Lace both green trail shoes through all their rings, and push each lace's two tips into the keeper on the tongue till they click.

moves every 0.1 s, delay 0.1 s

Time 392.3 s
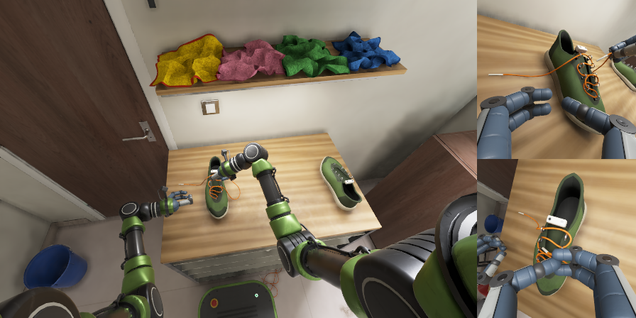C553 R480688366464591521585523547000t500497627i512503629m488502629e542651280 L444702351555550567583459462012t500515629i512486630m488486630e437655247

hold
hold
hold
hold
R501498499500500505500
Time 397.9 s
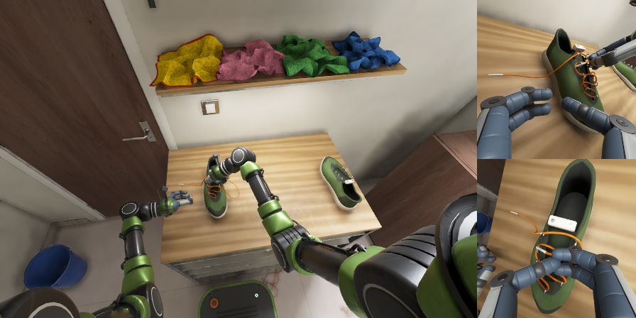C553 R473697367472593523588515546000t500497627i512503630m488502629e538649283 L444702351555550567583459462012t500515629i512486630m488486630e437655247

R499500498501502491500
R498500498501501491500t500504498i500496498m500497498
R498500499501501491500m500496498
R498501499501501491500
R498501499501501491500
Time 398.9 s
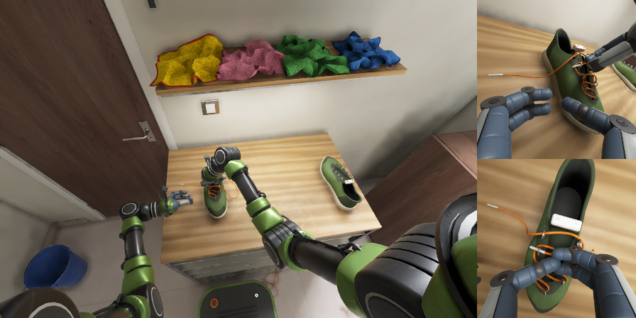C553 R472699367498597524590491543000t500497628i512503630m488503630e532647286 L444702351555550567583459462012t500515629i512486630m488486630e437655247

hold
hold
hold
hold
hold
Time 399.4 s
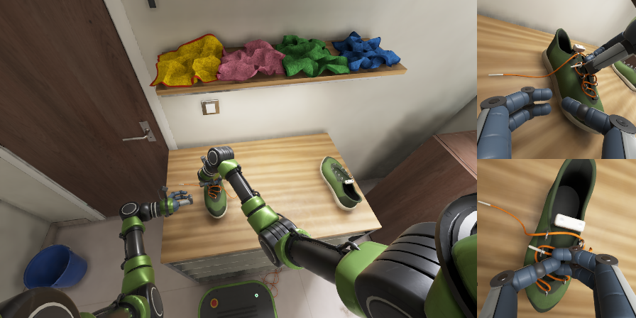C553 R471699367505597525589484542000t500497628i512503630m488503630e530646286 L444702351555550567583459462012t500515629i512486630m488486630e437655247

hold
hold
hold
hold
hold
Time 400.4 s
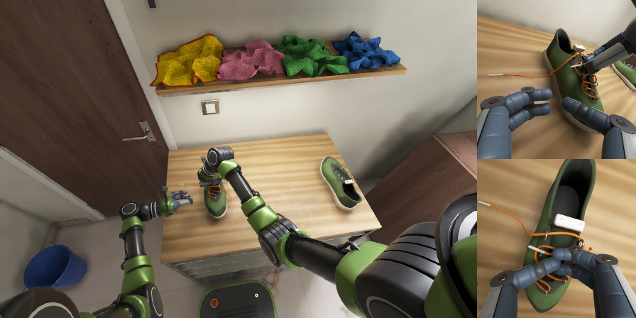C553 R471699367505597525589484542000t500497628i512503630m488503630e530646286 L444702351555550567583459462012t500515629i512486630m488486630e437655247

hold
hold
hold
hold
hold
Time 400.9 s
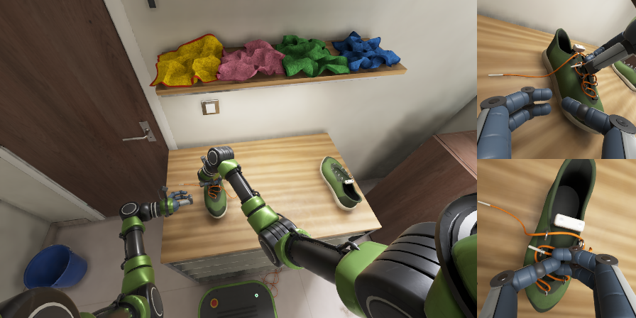C553 R471699367505597525589484542000t500497628i512503630m488503630e530646286 L444702351555550567583459462012t500515629i512486630m488486630e437655247

hold
Lt500499500
Rt500503498i500497498m500498498 Lt500498499i500501500m500501500
Rt500498499i500502499m500502499 Lt500496498i500503499m500502499
Rt500494501i500506500m500506500 Lt500499500i500501500m500501500
Rt500493502i500507501m500507501 Lt500501501
Ri500505501m500505501
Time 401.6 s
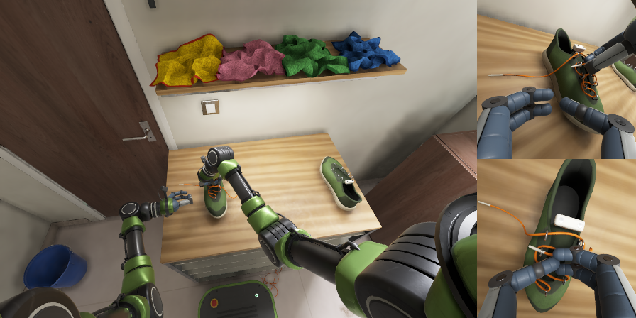C553 R471699367505597525589484542000t500494628i512505630m488505630e530646286 L444702351555550567583459462008t500513628i512487630m488487630e437655247

Rt500497501
hold
R501498499
R501495499 L503498502498502503500
R501491499 L505495506495504507500
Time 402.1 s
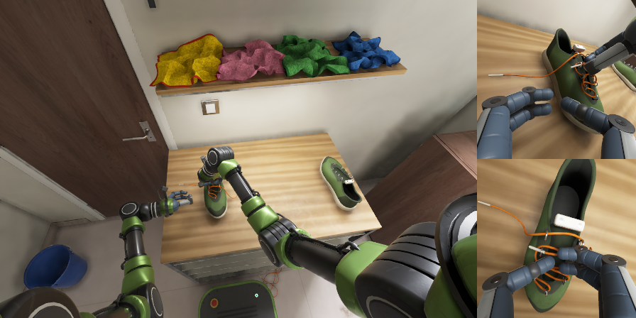C553 R471699367505597525589484542004t500489630i512510631m488510631e530646286 L444702351555550567583459462010t500514629i512487630m488487630e437655247

R502488499 L510492512491509513500
R506486500 L514489517487513517500
R515485501 L517486522483517520500
R526487502 L518485524481520522500
R533489502 L519486525481521521500
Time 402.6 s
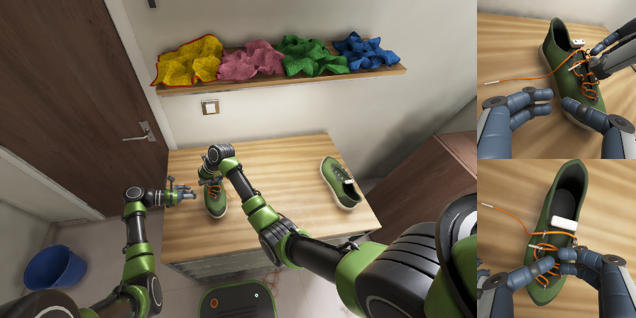C553 R473694367505597525589484542004t500489630i512510631m488510631e531646287 L448699356553567552584468456010t500514629i512487630m488487630e435653255

R535491502 L520487524481522519500
R528493501 L522490520484519515500
R517495500 L525494515488514510500
L521498508493508506500
L514500503
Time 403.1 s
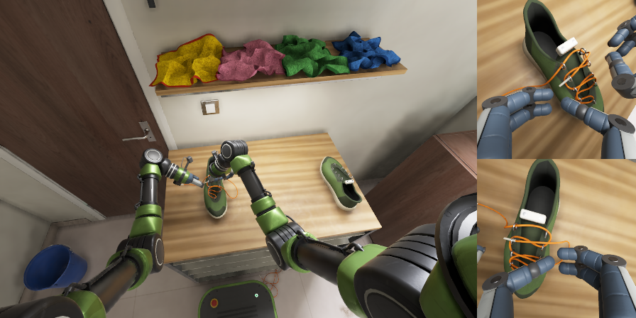C553 R484691367505597525589484542004t500489630i512510631m488510631e535648284 L456696364544588519576475440010t500514629i512487630m488487630e434644279

hold
hold
hold
hold
hold
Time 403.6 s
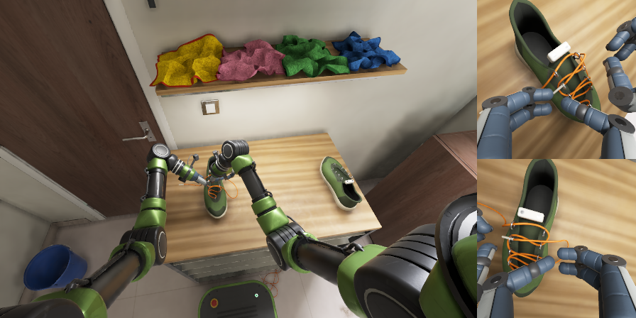C553 R484691367505597525589484542004t500489630i512510631m488510631e535648284 L460696365543589516575475438010t500514629i512487630m488487630e436643282

R502500500i500501500m500501500
R508499500503500505500t500497500i500504500m500504500 L501501499500498497500
R516499500506500512500 L501503499501496495500
R528499500510499522500 L502505499501494493500
R537500499513498530500i500501500m500501500 L502506498501494492500
R541505496517497537500 L503506498501494491500
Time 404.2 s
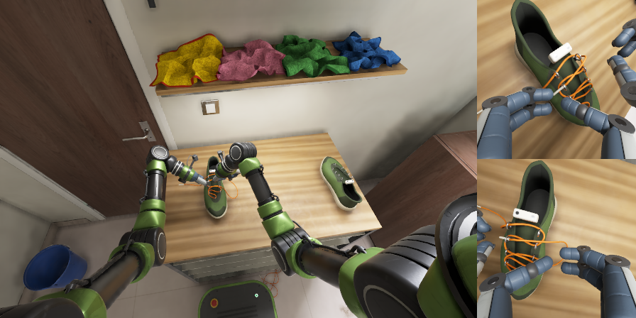C553 R488691368495595530590492542010t500486630i512513631m488513631e540650279 L460697365546587517576472441010t500514629i512487630m488487630e436643281

R539510493519497541500 L502507499502494491500
R532517488520498542500 L502507499501494491500
R524522486518499540500 L502507499501494491500
R516522486515499533500 L502506499501495493500
R511518489512500525500 L502507499501496495500
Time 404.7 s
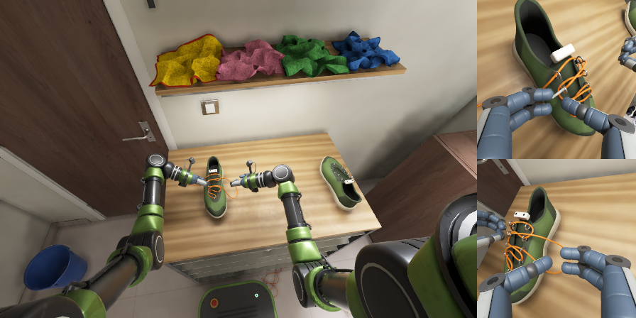C553 R500695366447569549582529549010t500486630i512513631m488513631e551655261 L460700366555581523576463447010t500514629i512487630m488487630e433644279

R506511493508500515500 L502506500
L503505500500499498500
R501501498502500503500 L503503500
hold
hold
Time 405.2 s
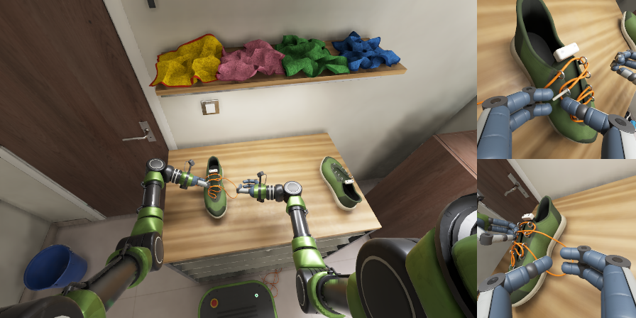C553 R503700363433550555574541553010t500486630i512513631m488513631e552656258 L462702366558578525576460449010t500514629i512487630m488487630e433645279

hold
hold
hold
hold
R499499499
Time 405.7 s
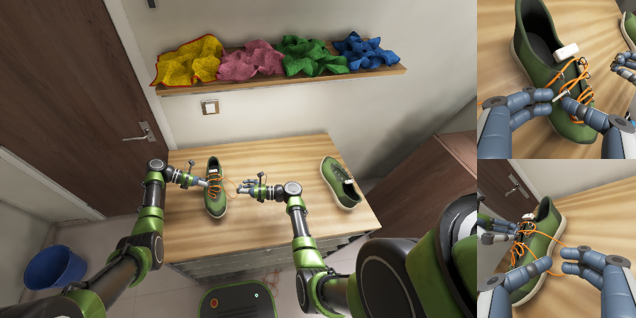C553 R503700363433550555574541553010t500486630i512513631m488513631e552656258 L462702366558578525576459449010t500514629i512487630m488487630e434644279

hold
hold
hold
hold
Lt500496500i500504500m500504500
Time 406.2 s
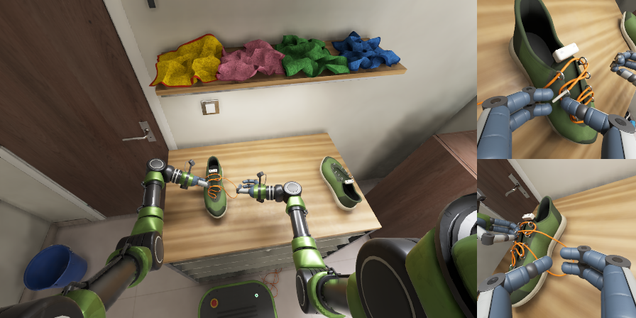C553 R503700363433550555574541553010t500486630i512513631m488513631e552656258 L462702366558578525576459449010t500514629i512487630m488487630e434644279

L500499498t500495500
Lt500495500i500505500m500505500
Lt500495500i500505500m500505500
Lt500495500i500505500m500505500
Lt500495500i500505500m500505500
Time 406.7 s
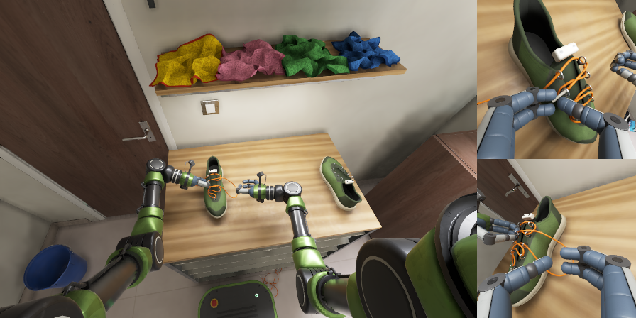C553 R503700363433550555574541553010t500486630i512513631m488513631e552656258 L462702366558578525576459449000t500509629i512492630m488492630e433645279

Lt500495500i500505500m500505500
Lt500500499i500500499m500505500
Lt500497498i500503498m500502499
L501500499t500495497i500504498m500503498
hold
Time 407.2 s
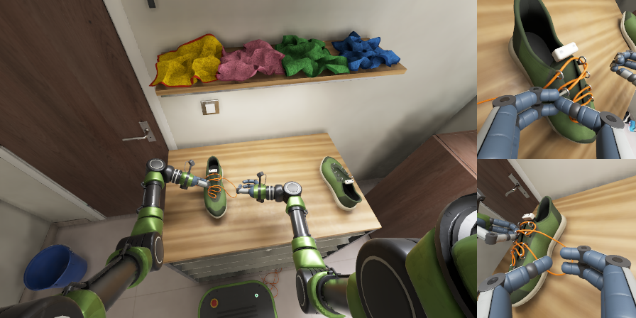C553 R503700363433550555574541553010t500486630i512513631m488513631e552656258 L462702366558578525576459449000t500506630i512495631m488497631e434645279

L500499499
L496498498
L491497497501500501500
L484496495503499502500
L478494492505498503500
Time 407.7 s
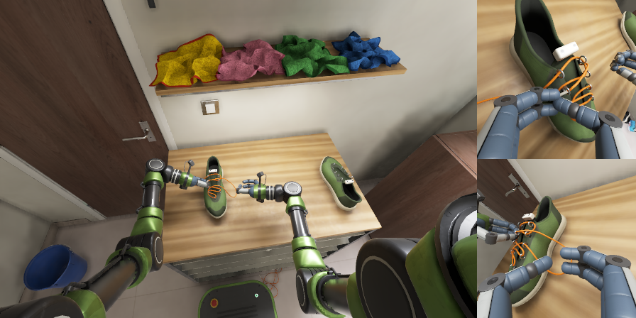C553 R503700363433550555574541553010t500486630i512513631m488513631e552656258 L461702365558578525576460449000t500504629i512496632m488497631e433645278

R500499499 L475493490506497504500i500504497m500503498
L476493489506497504500
L483495492
hold
L497499498501500501500
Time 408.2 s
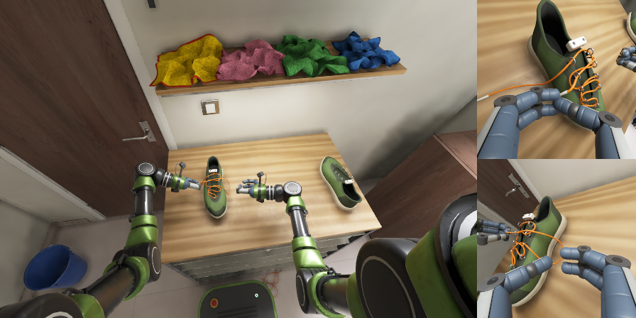C553 R503700363433550555574541553010t500486630i512513631m488513631e552656258 L452700363553578532580467449000t500504629i512496632m488497631e432648272

hold
hold
hold
hold
hold
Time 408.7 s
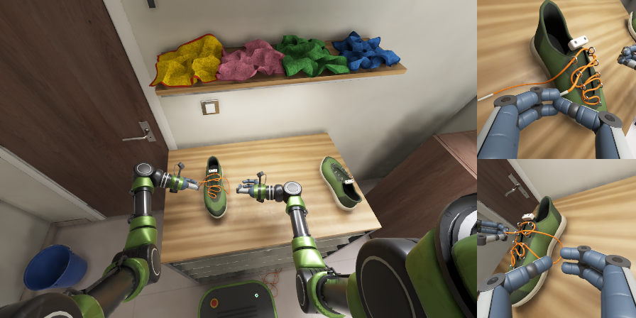C553 R503700363433550555574541553010t500486630i512513631m488513631e552656258 L451700362553578533580468449000t500504629i512496632m488497631e432648271

hold
hold
hold
hold
hold
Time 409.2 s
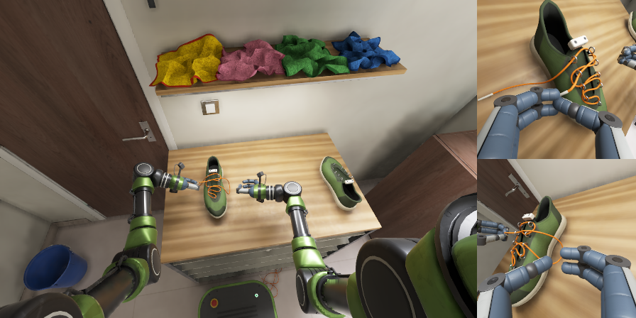C553 R503700363433550555574541553010t500486630i512513631m488513631e552656258 L451700362553578533580468449000t500504629i512496632m488497631e432648271

hold
hold
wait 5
L492500492499498503500
L482502483498497508500
L468504470497494514500
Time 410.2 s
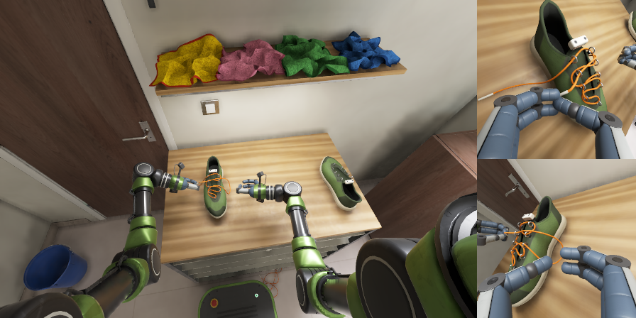C553 R503700363433550555574541553010t500486630i512513631m488513631e552656258 L451700362552579533580468449000t500504629i512496632m488497631e432648270

L457505459496492520500
L447507450496490525500
L441509444496488528500
L438510441495487529500
L437510441495487529500
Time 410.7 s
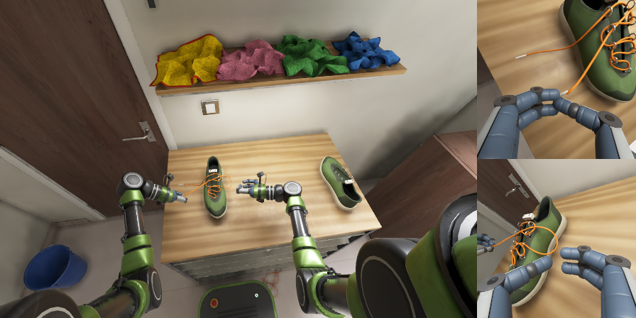C553 R503700363433550555574541553010t500486630i512513631m488513631e552656258 L433703347525591534591490460000t500504629i512496632m488497631e435654255

L439509444494488527500
L443508448493489524500
L453507456495491520500
L464506467496494517500
L480505482498503513500
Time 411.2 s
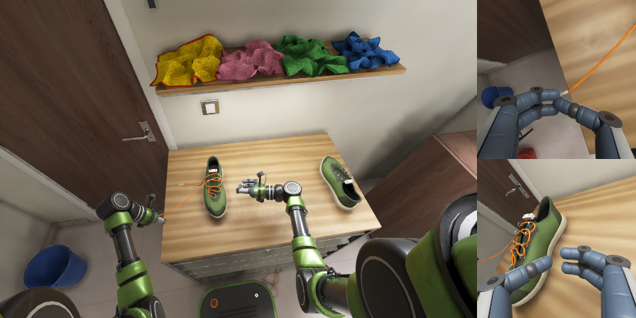C553 R503700363433550555574541553010t500486630i512513631m488513631e552656259 L408707325487595528595520475000t500504629i512496632m488497631e441656239

L493504497498513510500
L503505509499526510500
L509507517499537512500
L513508521499545515500
L515509524497550516500
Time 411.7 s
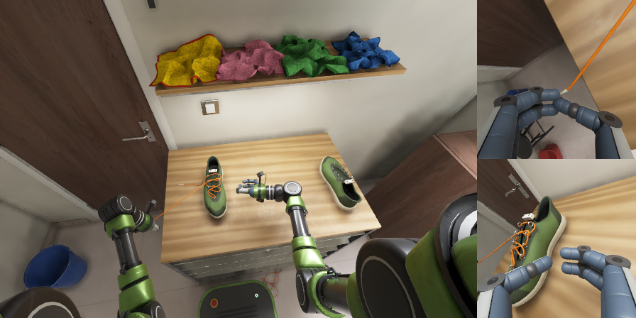C553 R503700363433550555574541553010t500486630i512513631m488513631e552656259 L404709324477592530582535456000t500504629i512496632m488497631e441656238

L516509525495552517500
L516509527492553517500
L516508528489554516500
L516508529485553514500
L517508530482552512500
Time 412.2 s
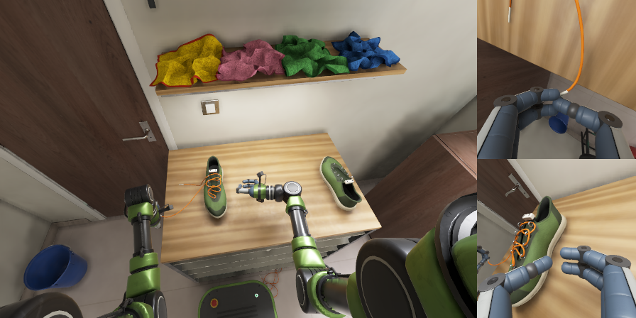C553 R503700363433550555574541553010t500486630i512513631m488513631e552656259 L410713335481590539523543412000t500504629i512496632m488497631e440655245

L517508531479551509500
L518508534477550506500
L520507537476549504500
L525508545479549503500
L529508552484547501500
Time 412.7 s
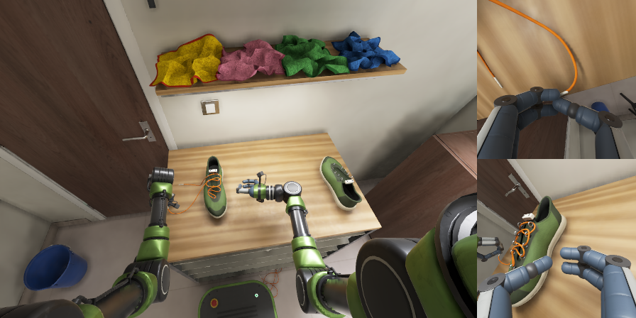C553 R503700363433550555574541553010t500486630i512513631m488513631e552656258 L417717348493597521453515413000t500504629i512496632m488497631e439651266

L529509553490540500500
L527510549495531499500
L520511537498520498500
L514511525499511498500
L507508513
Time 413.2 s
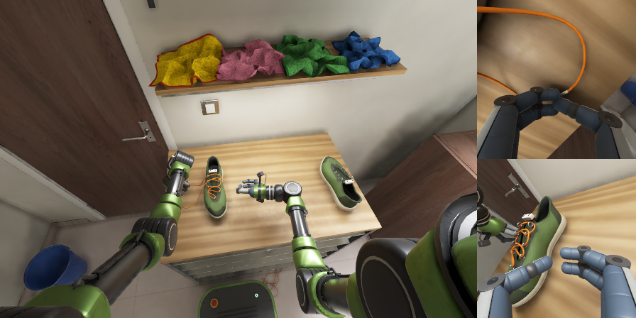C553 R503700363433550555574541553010t500486630i512513631m488513631e552656258 L428722367500600508415504447000t500504629i512496632m488497631e443638290

hold
L501501500500500500500
hold
hold
hold
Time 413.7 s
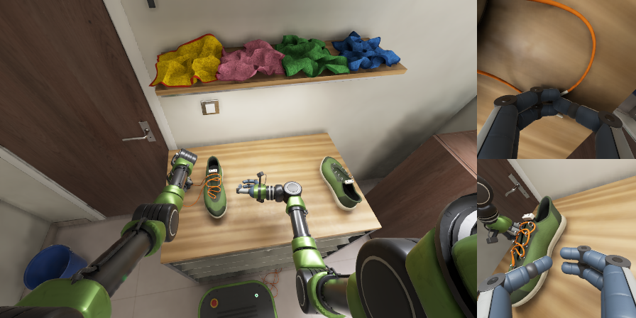C553 R503700363433550555574541553010t500486630i512513631m488513631e552656258 L430724371501600507413504451000t500504629i512496632m488497631e444633296

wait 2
Lt500498499i500502498m500501499
Lt500504500i500497499m500496500
Lt500510500i500492499m500491500
Lt500512501i500490499m500490500
hold
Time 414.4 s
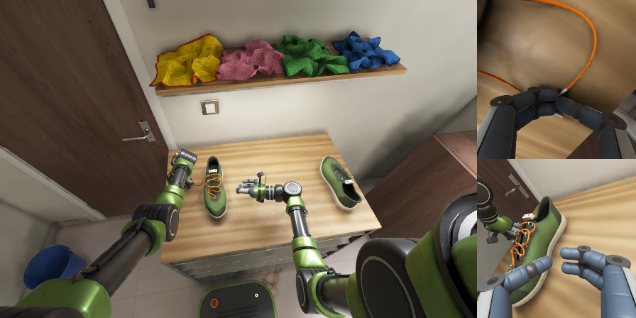C553 R503700363433550555574541553010t500486630i512513631m488513631e552656258 L430724371501600507413504451001t500510629i512491630m488491630e444633296

hold
Lt500501500
hold
hold
hold
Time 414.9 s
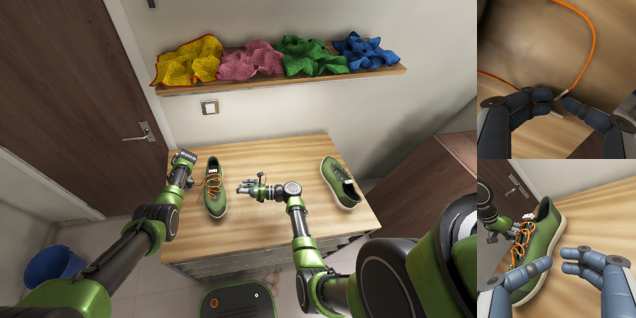C553 R503700363433550555574541553010t500486630i512513631m488513631e552656258 L430724371501600507413504451013t500516630i512485630m488486631e444633296

L500495499
L500489499
L499485498500494499500
L499485496499486498500
L499487495499474497500
L499489494498464496500
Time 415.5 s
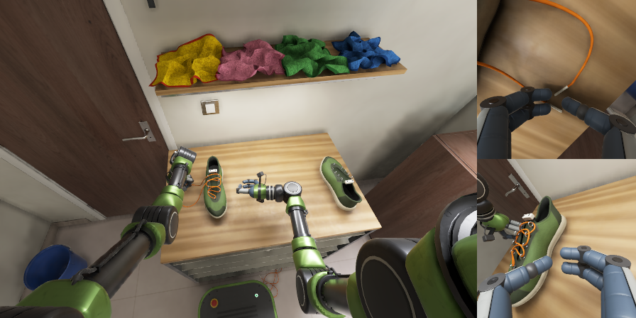C553 R503700363433550555574541553010t500486630i512513631m488513631e552656258 L429720371501600507416505446013t500516630i512485630m488486631e443634295

L498492492498454495500
L497493491497446494500
L497494489497441494500
L496494489496439493500
L497494488494438494500
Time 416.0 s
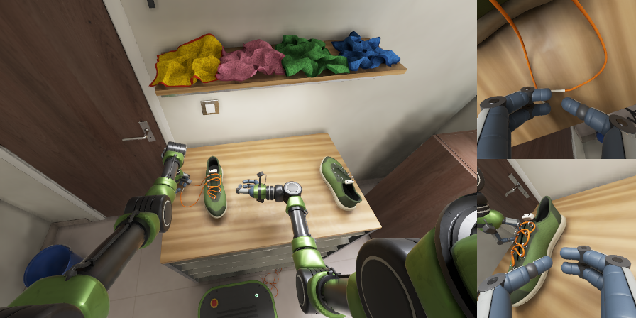C553 R503700363433550555574541553010t500486630i512513631m488513631e552656258 L429717368504600506465507407013t500516630i512485630m488486631e438629300

L497494489492438495500
L497494489491438497500
L498495489490438500500
L498495489490438502500
L498495489492438503500
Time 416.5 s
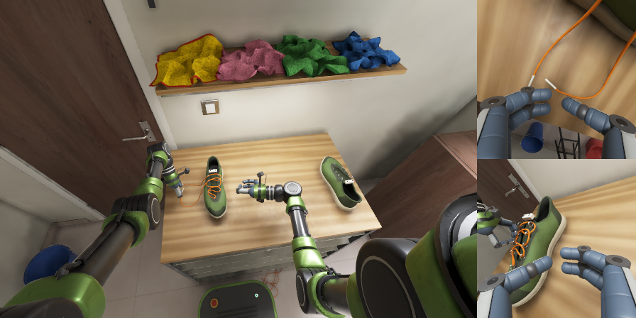C553 R503700363433550555574541553010t500486630i512513631m488513631e552656258 L428716364505600501549498413013t500516630i512485630m488486631e431629299

L498495488495438503500
L499495488498437504500
L499494488500437503500
L499494488501437503500
L499494488502439502500
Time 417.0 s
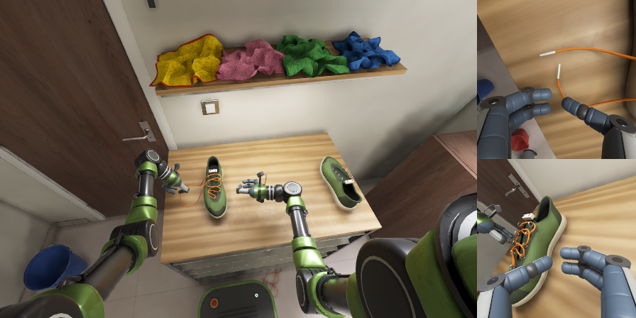C553 R503700363433550555574541553010t500486630i512513631m488513631e552656258 L427714361501600497598499482013t500516630i512485630m488486631e430641283

L499495489502443501500
L500496491502451501500
L500497493502461500500
L500497495501474500500
L500498497501485500500
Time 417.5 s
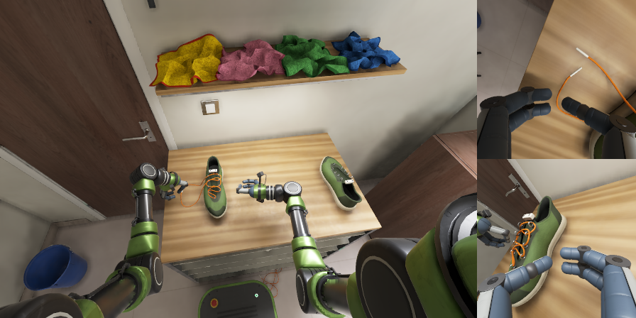C553 R503700363433550555574541553010t500486630i512513631m488513631e552656258 L426713358500600500584500555013t500516630i512485630m488486631e434651265

hold
hold
hold
hold
L502504502500494500500t500497500i500503500m500502500
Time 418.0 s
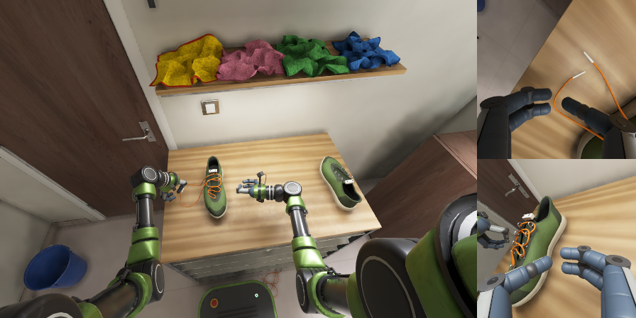C553 R503700363433550555574541553010t500486630i512513631m488513631e552656258 L426712357500600500576500565013t500516630i512485630m488486631e435652262

L504508505500487500500t500497498i500502499m500502499
L506513508500480500500t500498500i500502500m500502500
L507515510500476500500t500497498i500502499m500502499
L507517511500475500500t500501500i500499500m500500501
L507517511501475500500t500500501i500500501m500500501
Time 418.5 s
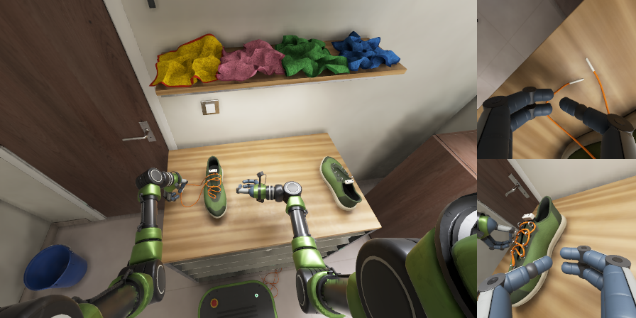C553 R503700363433550555574541553010t500486630i512513631m488513631e552656258 L428717360500600499560501580007t500512628i512488630m488488630e436652262

L505517509501480500500t500501501i500500501
L504516505501486501500m500501500
L502515502
L501513500
hold
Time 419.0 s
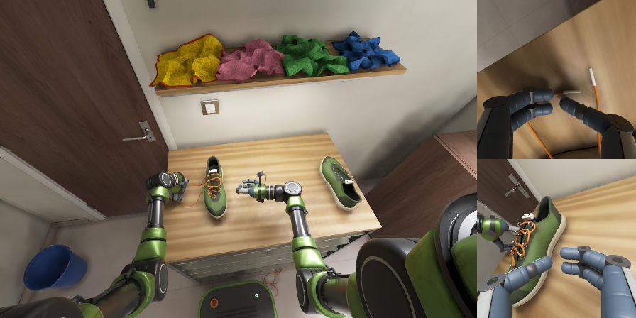C553 R503700363433550555574541553010t500486630i512513631m488513631e552656258 L429724363499600500540500592008t500513629i512488631m488488631e438652263

L500504499
hold
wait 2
Lt500496501i500505500m500505500
hold
Lt500496501i500505500m500505500
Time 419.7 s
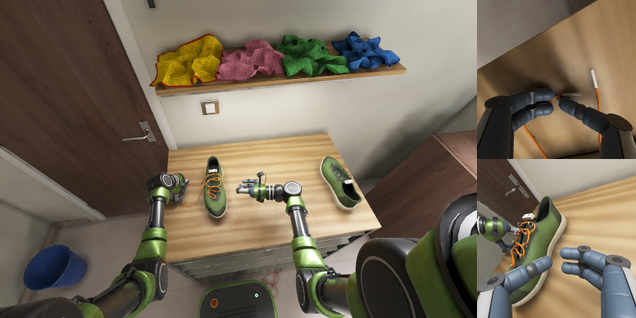C553 R503700363433550555574541553010t500486630i512513631m488513631e552656258 L429725363499600500540500592003t500511629i512490631m488490631e438651263

Lt500496501i500505500m500505500
Lt500498499i500502499m500503499
Lt500493496i500506497m500506497
Lt500490493i500509495m500509495
L500500499t500490493m500509495
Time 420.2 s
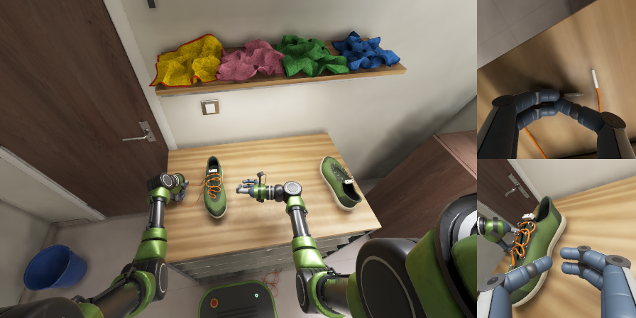C553 R503700363433550555574541553010t500486630i512513631m488513631e552656258 L429725363499600500540500592000t500505627i512496630m488497630e438651263

hold
Li500507496
hold
Lt500492495
hold
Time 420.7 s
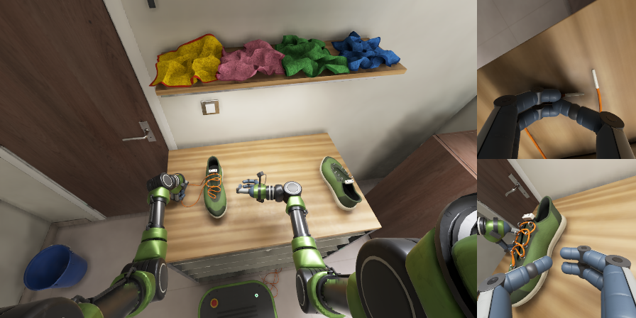C553 R503700363433550555574541553010t500486630i512513631m488513631e552656258 L429725363499600500540500592000t500503627i512497629m488498629e438651263

hold
L500494499
L500488499501500499500i500508496
L501477499502504498500
L502466499503510496500
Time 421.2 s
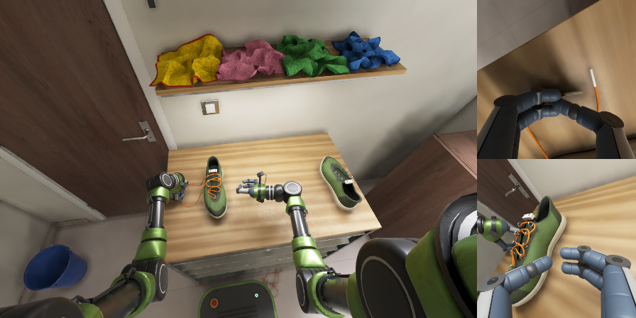C553 R503700363433550555574541553010t500486630i512513631m488513631e552656258 L429723363500600501540500592000t500503627i512497630m488498629e438652263

L502450499506518495500m500507496
L503436498510526493500t500491494
L505427498513532492500
L509425498516537491500
L517435499519541492500
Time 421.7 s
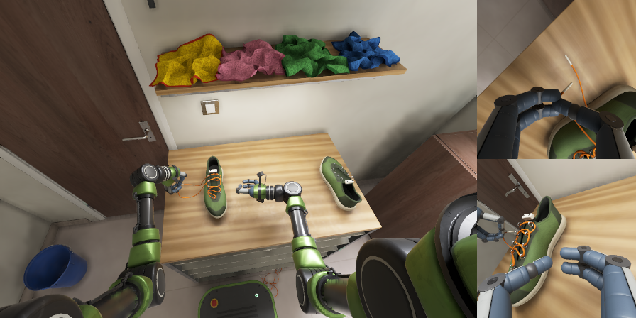C553 R503700363433550555574541553010t500486630i512513631m488513631e552656258 L431701363510599511565486575000t500503627i512497630m488499629e436652260

L525449501522543493500
L533467502525544495500
L539481503527543496500
L543491504528542498500
L546497504528539499500
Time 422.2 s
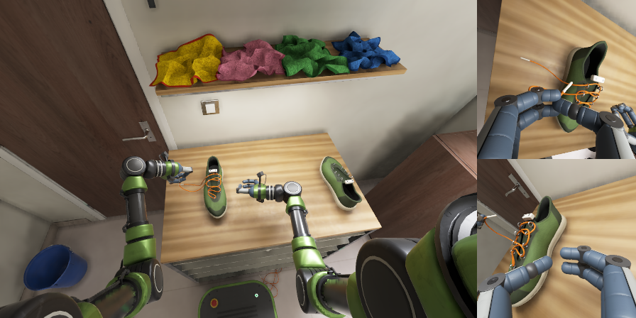C553 R503700363433550555574541553010t500486630i512513631m488513631e552656258 L443684364529591530592465518000t500503627i512497630m488499629e435652262

L548502507525532500500
L548506508520524500500
L544508510513514500500
L537509509
L524506506
